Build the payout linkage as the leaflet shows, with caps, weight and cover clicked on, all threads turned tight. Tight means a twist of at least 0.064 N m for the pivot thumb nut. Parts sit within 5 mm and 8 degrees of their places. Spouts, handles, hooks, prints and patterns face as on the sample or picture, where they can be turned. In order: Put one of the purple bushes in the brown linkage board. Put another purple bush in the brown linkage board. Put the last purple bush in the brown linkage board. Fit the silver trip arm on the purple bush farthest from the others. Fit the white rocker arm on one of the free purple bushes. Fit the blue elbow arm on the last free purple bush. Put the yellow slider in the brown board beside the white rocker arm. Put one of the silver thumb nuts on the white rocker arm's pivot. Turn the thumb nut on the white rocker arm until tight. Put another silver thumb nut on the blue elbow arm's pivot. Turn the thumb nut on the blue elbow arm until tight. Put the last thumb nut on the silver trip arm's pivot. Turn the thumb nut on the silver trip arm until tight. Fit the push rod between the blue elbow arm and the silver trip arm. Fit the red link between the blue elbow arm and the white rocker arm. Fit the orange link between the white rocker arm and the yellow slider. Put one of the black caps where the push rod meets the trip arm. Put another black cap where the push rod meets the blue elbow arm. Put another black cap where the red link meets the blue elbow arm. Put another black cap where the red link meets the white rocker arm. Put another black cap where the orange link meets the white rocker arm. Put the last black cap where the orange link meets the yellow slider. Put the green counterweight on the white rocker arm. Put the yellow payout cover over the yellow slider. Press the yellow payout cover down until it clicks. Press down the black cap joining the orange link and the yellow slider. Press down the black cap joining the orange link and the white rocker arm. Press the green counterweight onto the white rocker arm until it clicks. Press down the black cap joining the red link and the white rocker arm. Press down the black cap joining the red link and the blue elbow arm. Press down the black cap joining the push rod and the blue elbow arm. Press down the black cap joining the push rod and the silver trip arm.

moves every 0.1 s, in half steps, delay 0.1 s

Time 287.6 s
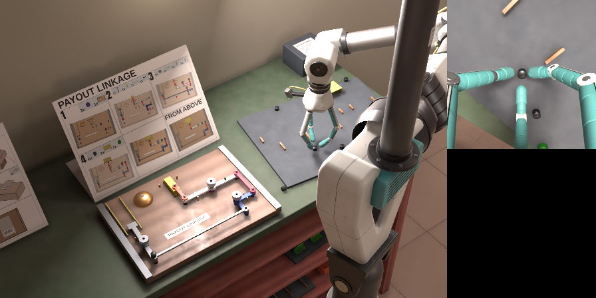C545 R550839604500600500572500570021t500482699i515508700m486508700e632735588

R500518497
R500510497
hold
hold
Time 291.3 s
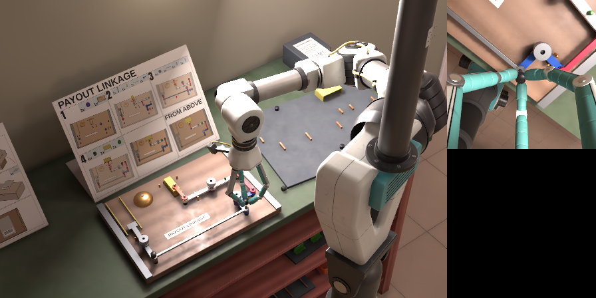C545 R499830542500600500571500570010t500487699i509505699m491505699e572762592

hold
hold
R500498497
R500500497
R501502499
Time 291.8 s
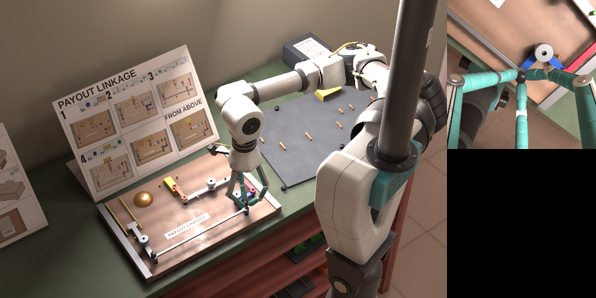C545 R498831542500600500571500570010t500487699i509505699m491505699e572762592

R501506499i492496498m508494497
R501510499
R500512497
R500512497
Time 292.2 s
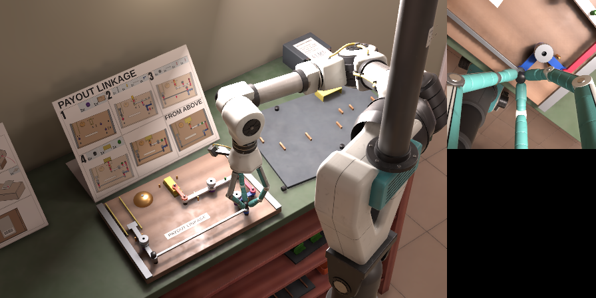C545 R499832542500600500571500570010t500487699i509506700m491505699e572762591

R500510497
Ri493495497m508496497
R501502496
hold
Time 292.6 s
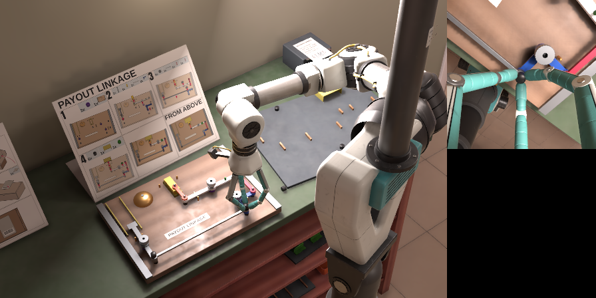C545 R499834542500600500571500570010t500487699i509506700m491505699e573763591

hold
hold
hold
hold
Ri493494497
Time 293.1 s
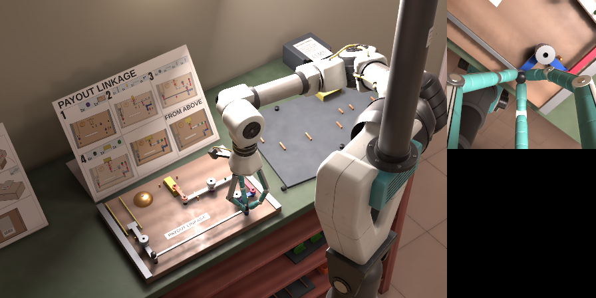C545 R499834542500600500571500570010t500487699i509506700m491505699e573763591

Rt500503499i497497499m504498499
Rt500499500i500501500m499500500
Ri501501500
Rt500498500i501501500m499501500
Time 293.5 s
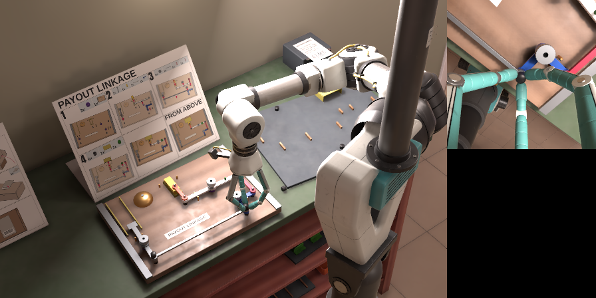C545 R499834542500600500571500570011t500487699i510506700m490505700e573763591

Rt500498500i502501500m498501500
Rt500497500i502501500m498502500
Rt500499500i503502500m497502500
Ri502501500
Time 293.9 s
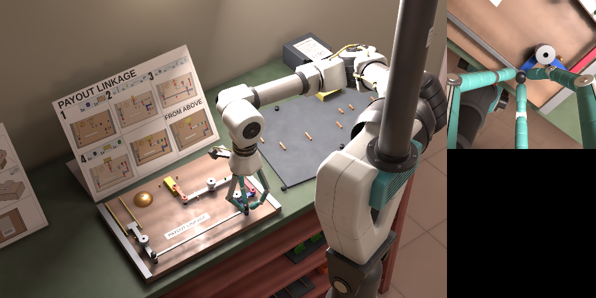C545 R499834542500600500571500570016t500484699i512508700m488506700e573763591

R500486497
R500464497
R514444511
R536434532
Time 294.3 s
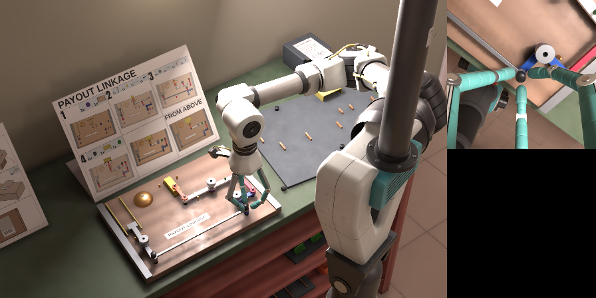C545 R499834542500600500571500570019t500484699i514509700m486508700e572762591

R568446559t500499500i501500499m499501500
R597466584
R615484597i501500500
R623494605
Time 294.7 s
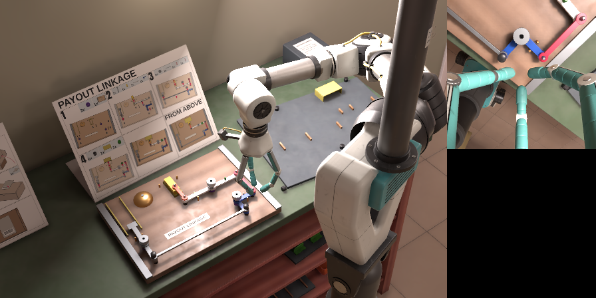C545 R507824550500600500571500570021t500483699i514509699m485509700e584756595

R626496605
R625496607
R625496607
R623496608
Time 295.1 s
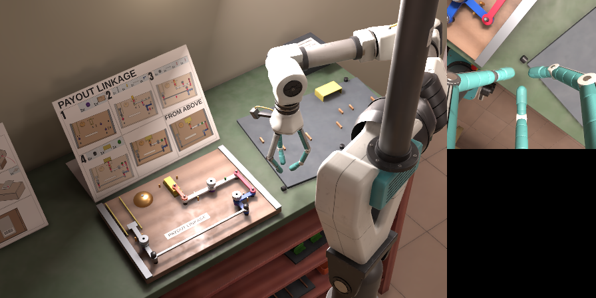C545 R528823568500600500571501570022t500483699i515509700m485509700e612744595

R625500607
R625502607501502499500
R620510603
R613518599
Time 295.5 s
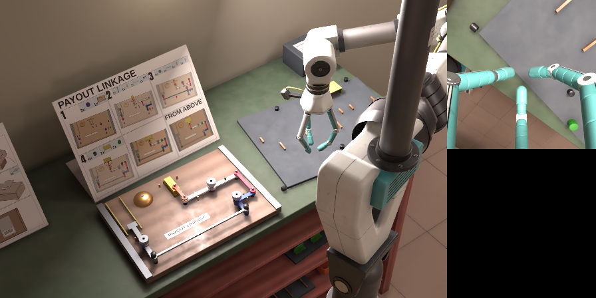C545 R548824586500600500571501570022t500483699i515509700m485509700e635730587

R597532584
R578546566
R554550545
R530550526
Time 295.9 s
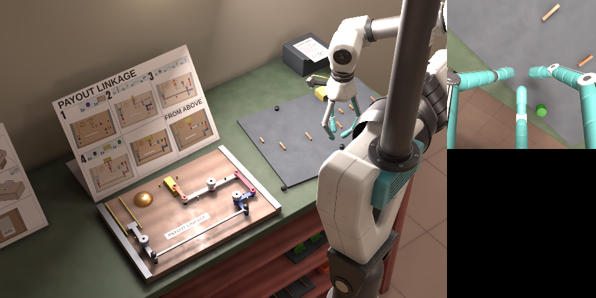C545 R565828601500600500572500570022t500483699i515509700m485509700e645721581

R514536511
R504520501
hold
hold
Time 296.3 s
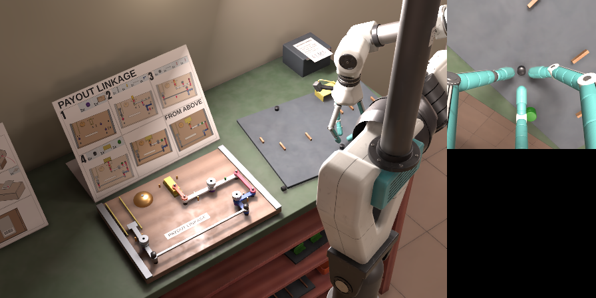C545 R569835605500600500572500570022t500483699i515509700m485509700e645722581

hold
R498512496
R498526496
R500536494
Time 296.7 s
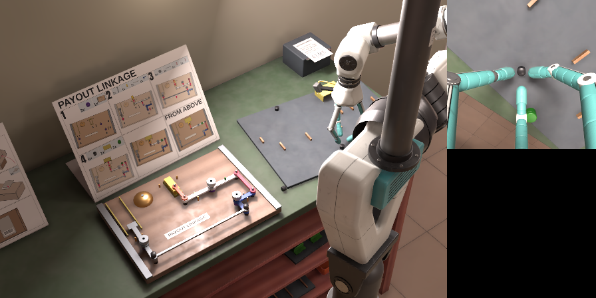C545 R570837605500600500572500570022t500483699i515509700m485509700e645722581

R500534497
R500526497
R500518497
hold
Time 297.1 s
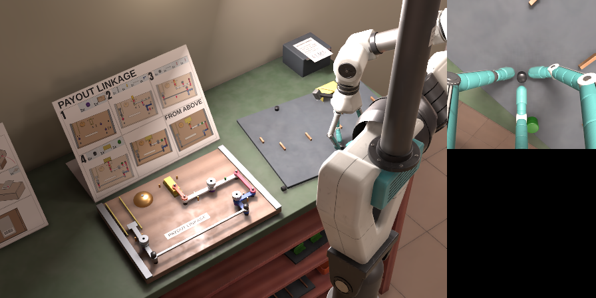C545 R569842605500600500572500570022t500483699i515509700m485509700e643724582

hold
R500500497
Rt500502500i497498500m503498500
Rt500505500i495497500m505497500
hold
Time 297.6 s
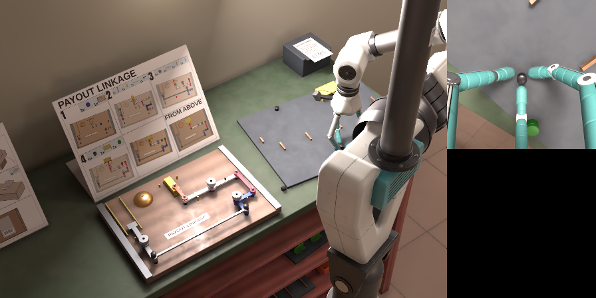C545 R570844605500600500572500570020t500483699i514508700m486508700e643725582

Rt500505500i495497500m505497500
Rt500505500i495497500m505497500
Rt500502499i496498498m504498498
Rt500505497i491494495m509495495
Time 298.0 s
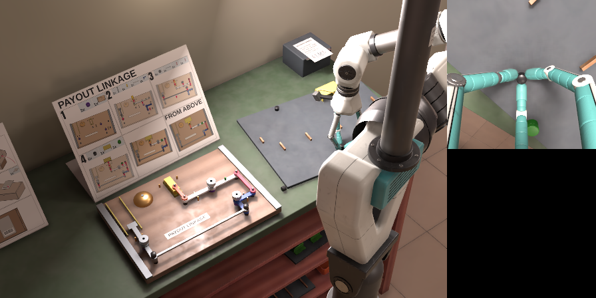C545 R569844605500600500572500570011t500488700i511506700m490506700e643725582

Rt500506497i490494495
Ri491495497
Ri492496497m508495497
hold
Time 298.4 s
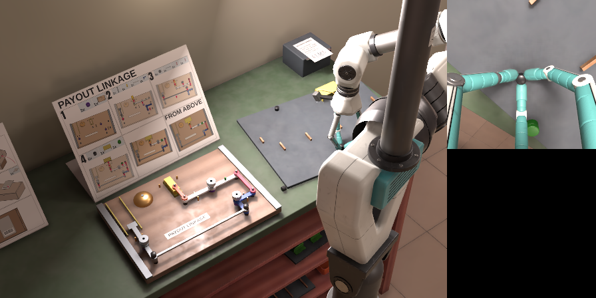C545 R570844605500600500572500570009t500488699i509505699m491506699e643725582

hold
R500476497
R497454494
R487424488
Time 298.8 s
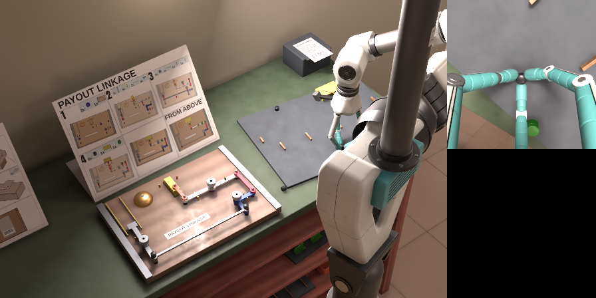C545 R570843605500600500572500570009t500488699i510505699m491505699e643725582

R470406474501498501500
R436406454
R406420430500498500500
R377448411
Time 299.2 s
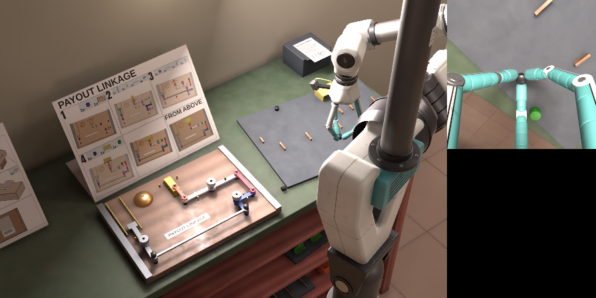C545 R565830602500600501571500570009t500488699i510505699m491505699e644721581

R364470402499498499500e411574553
R359486399500496500500
R360492398500496500500
R360496398500496500500
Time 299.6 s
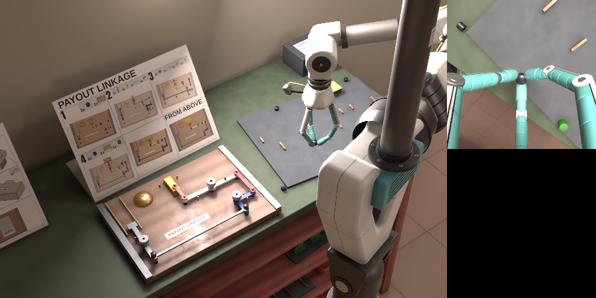C545 R545824587500600500571500571009t500488699i510505699m491505699e631733589

R360498398
R363500401500498500500
R371504406500498500500
R389516417501496501500
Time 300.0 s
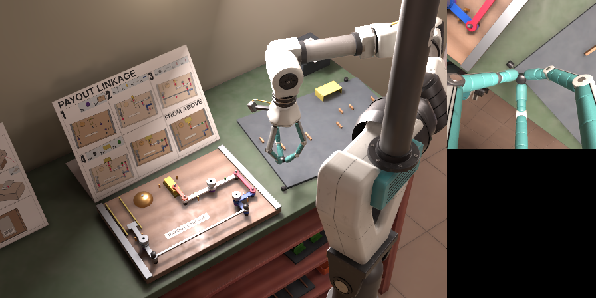C545 R521823571500600500569500572009t500488699i510505699m491505699e606747596

R412526430
R441536452
R467538471
R485528486
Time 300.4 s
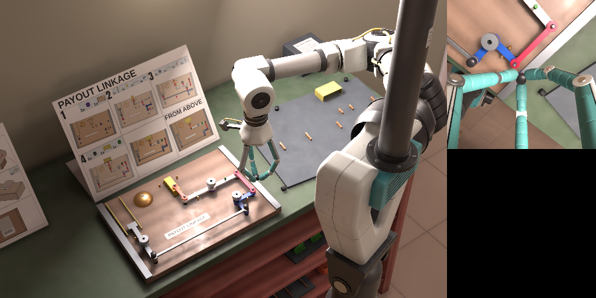C545 R506826560500600500568500573009t500488699i510505699m491505699e586756595

hold
hold
hold
R500498497
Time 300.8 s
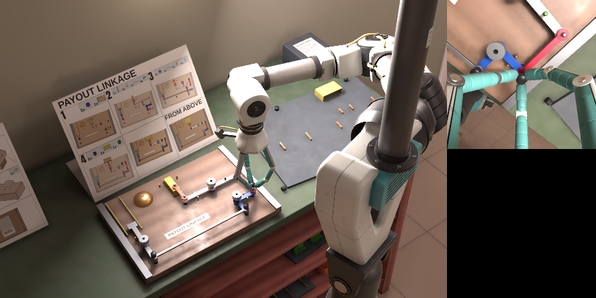C545 R503831558500600501568500573009t500488699i510505699m491505699e584758594

hold
R500500497
R501502499
R501504499
R501508499
R501510499
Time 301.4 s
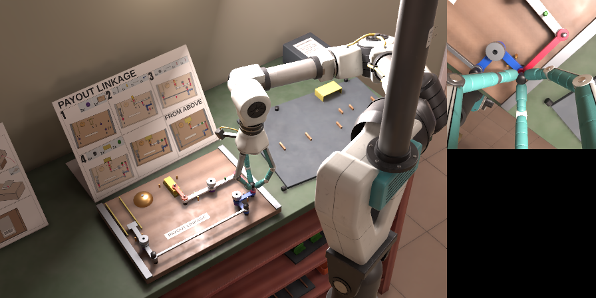C545 R503832558499600501568500573009t500488699i510505699m491505699e584758594

R500512497
R500512497i491496497m507495498
hold
R500504497
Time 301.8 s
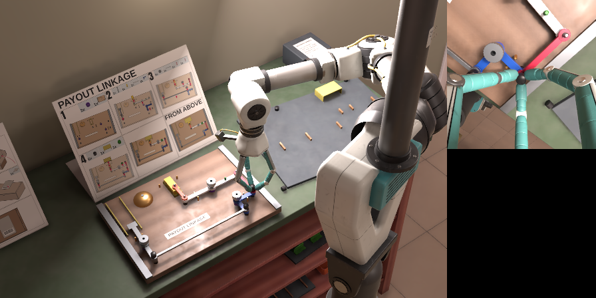C545 R503834558500600500568500573009t500488699i509505699m490505699e584759594

hold
hold
Rm509496497
hold
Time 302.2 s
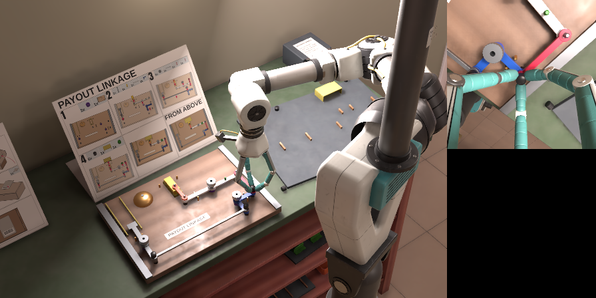C545 R503835558500600500568500573009t500488699i509506699m490505700e584759594

Rt500503499i496497498m505498498
Rt500501500i499500500m500499500
Rt500499500i501501500m499500500
Rt500498500i501501500m498500500
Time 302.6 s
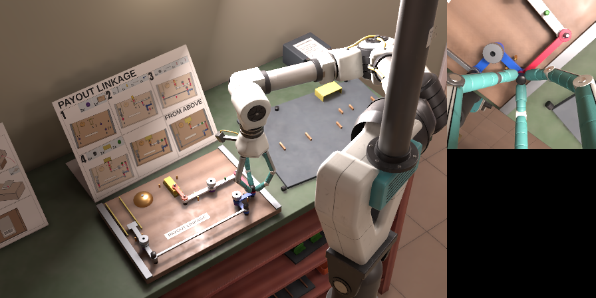C545 R503835558500600501568500573011t500488699i509506699m489505700e584759594

Rt500498500i502501500m498501500
Rt500498500i502501500m498501500
Ri503501500m498502500
Rt500499500
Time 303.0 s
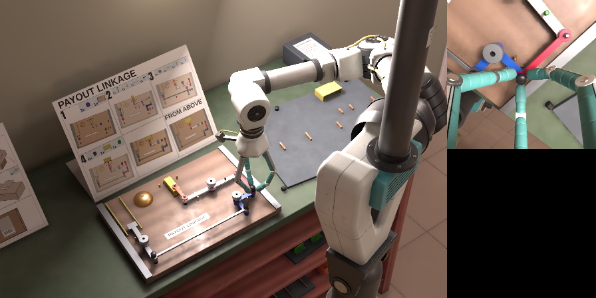C545 R503835558500600501568500573016t500485699i511508699m487506700e584759594

R500488497
R500468497i501500500
R503448511t500499501
R511436538
R519442576t500499500i501501500m499501500
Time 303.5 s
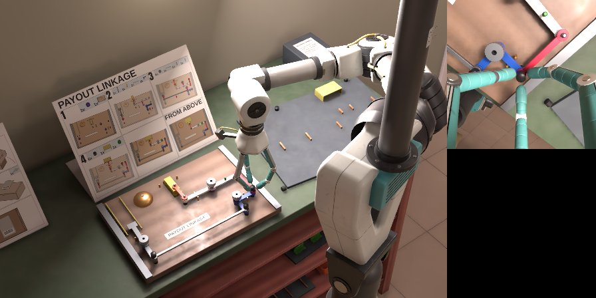C545 R503831559499600501568500573019t500484699i514508699m486508700e584757594

R527460614
R534480639499502499500t500499500
R537490653
R538494660e564462502
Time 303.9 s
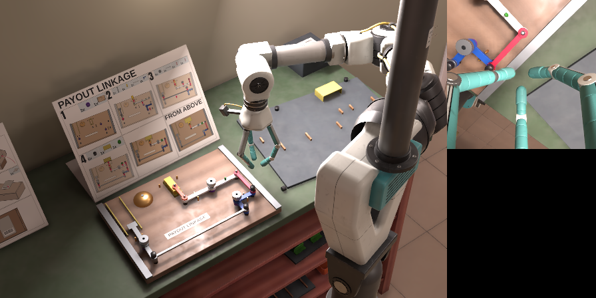C545 R506824571500600500568500573021t500483699i515509700m485508700e593751597

R538496660500502500500e551464501
R538498660
R538498657501504501500
R538500657
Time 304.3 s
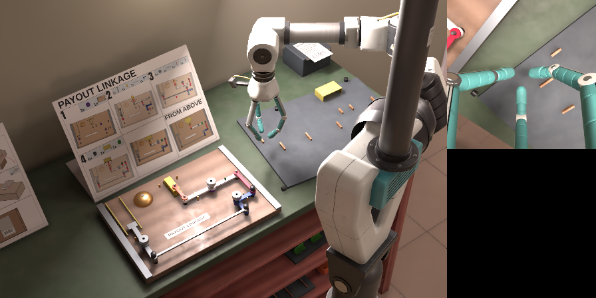C545 R512823598500600499569501573022t500483700i515509700m485508700e602745597

R538500657503504500500
R537508653
R535516646
R530530628503502500500
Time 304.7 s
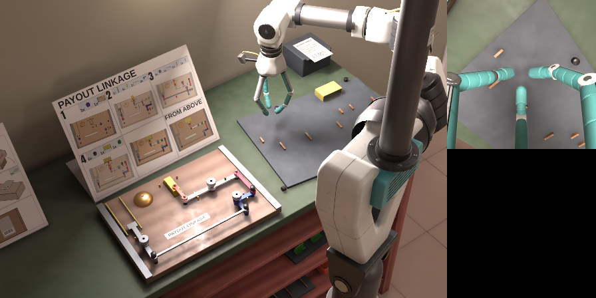C545 R519824628500600499570501571022t500483700i515509700m485509700e603743597

R527542603
R518550572503502500500
R513550542
R505540518
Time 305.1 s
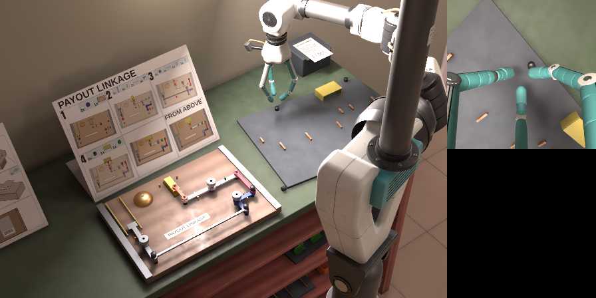C545 R524829646500600499571501570022t500483700i515509700m485509700e598745598

R503522506
R501508499
hold
hold
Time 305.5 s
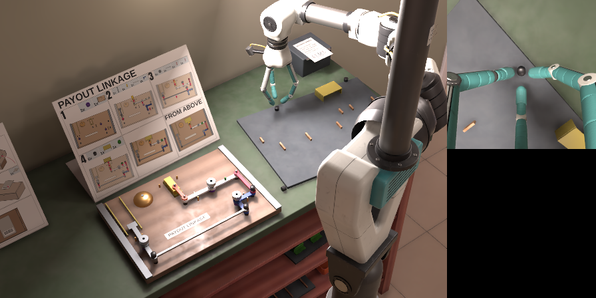C545 R525836650500600500571500570022t500483700i515509700m485509700e596747597

hold
R498510496500502500500
R500522494
R500532494
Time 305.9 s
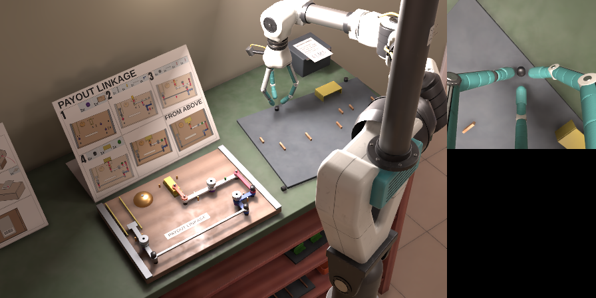C545 R525836650500600500571500570022t500483700i515509700m485509700e596747597

R501532496
R500526497
R500518497
R500508497
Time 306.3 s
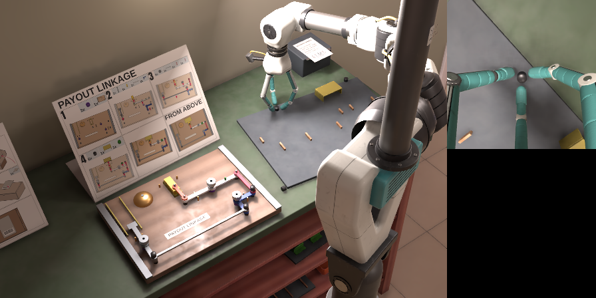C545 R525842650500600500572500570022t500483700i515509700m485509700e594749597

hold
hold
Rt500503500i498498500m503498500
Rt500506500i496497500m505497500
Rt500506500i496497500m505497500
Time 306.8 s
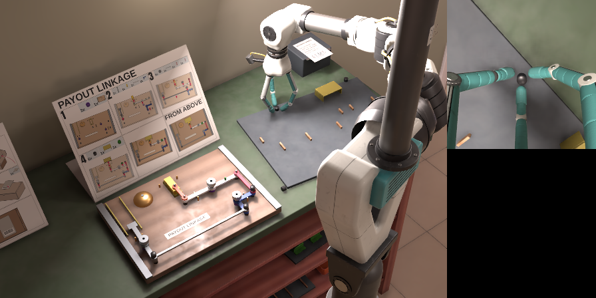C545 R525843650500600500572500570021t500483700i514509700m485508700e594750597

Rt500506500i496498500m505497500
Rt500501500i495497500m501500500
Rt500504498i495497498m506497497
Rt500508497i491494496m511494496
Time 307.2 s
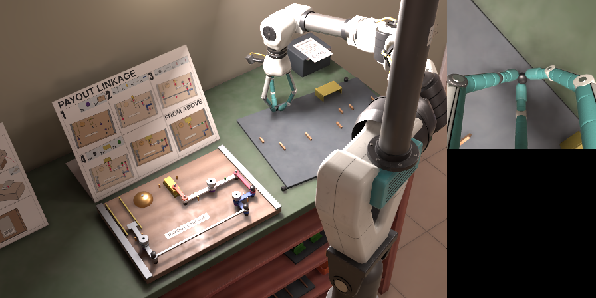C545 R525843650500600500572500570011t500489700i511506700m489506701e594750597

Ri492495496m510494496
Ri491495496
Rm509495496
hold
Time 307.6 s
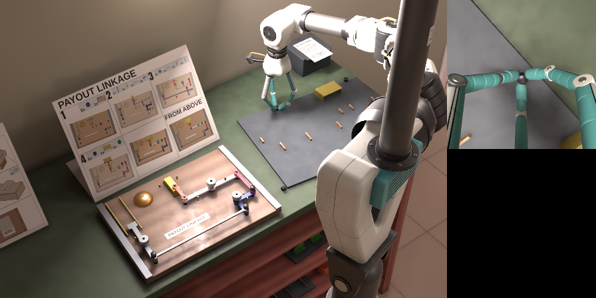C545 R525843650500600500572500570009t500490699i510506700m490505700e594750597

Rt500506498
hold
hold
R500478497
R500456494
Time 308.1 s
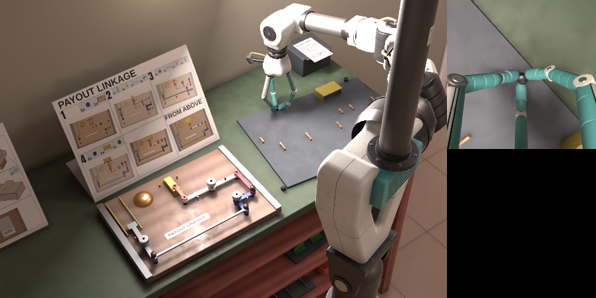C545 R525843650500600500572500570009t500490699i510506699m490505699e594750597

R494424483
R488404464
R470404424
R453418390500498500500
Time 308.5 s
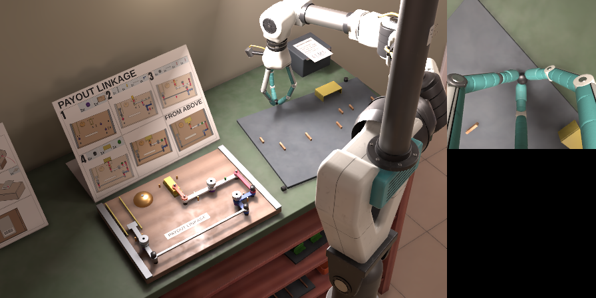C545 R524834648500600500572500570009t500490699i510506699m490505699e597746597

R441446359
R435468345
R435486339499498499500
R433494338
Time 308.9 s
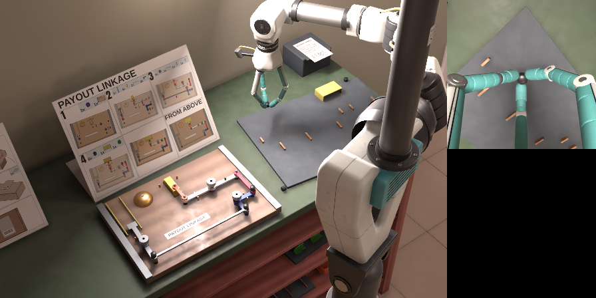C545 R515824628500600501571500570009t500490699i510506699m490505699e599744598

R432496336
R430498338
R433500343499498501500m509496497
R438506353
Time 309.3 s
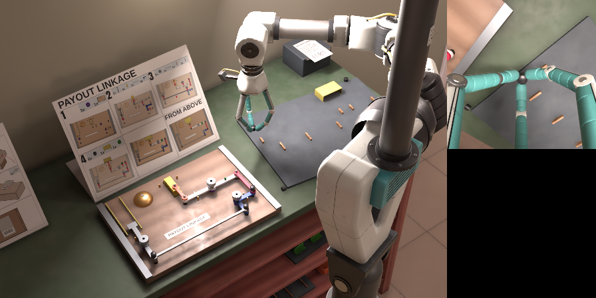C545 R504823602500600501571500571009t500490699i510506699m490505699e592747598

R447514373
R457526394499498499500
R471534426
R482538455
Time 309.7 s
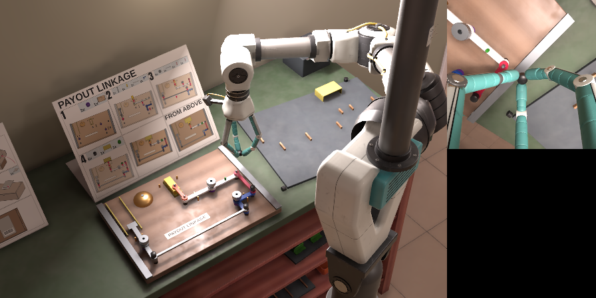C545 R495825582500600500570500571009t500490699i510506699m490506699e582752596

R492528479
hold
hold
R500498497
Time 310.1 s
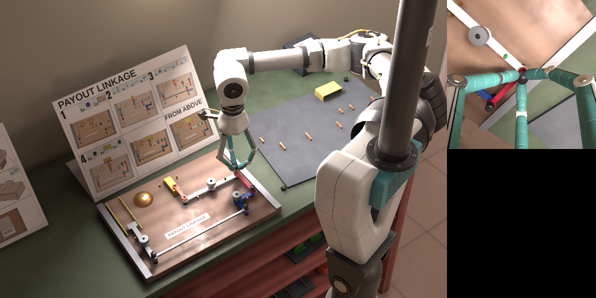C545 R492831575501600500570500572009t500490699i510506699m490506699e578756595

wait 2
R500498497
R501502499
R501506499
R501510499
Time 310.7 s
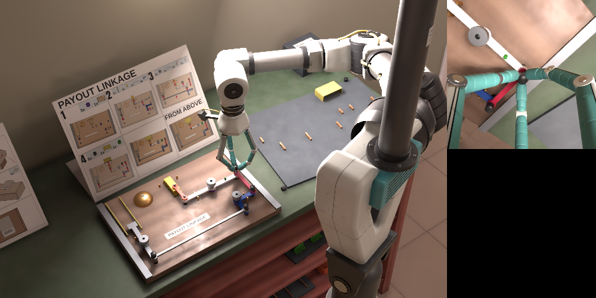C545 R492831575500600500570500572009t500490699i510506699m490506699e578756595

R500510497
R500512497
R500510497
R501508496
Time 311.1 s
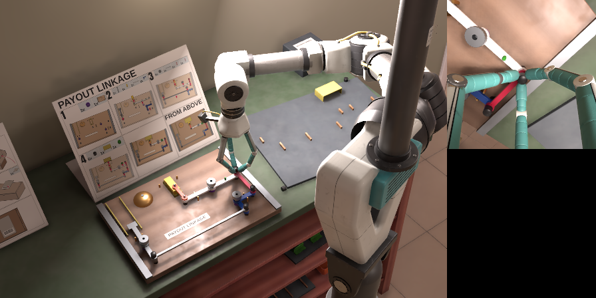C545 R492833575500600500570500572009t500490699i510506699m490506699e578756594

hold
hold
R500498497
hold
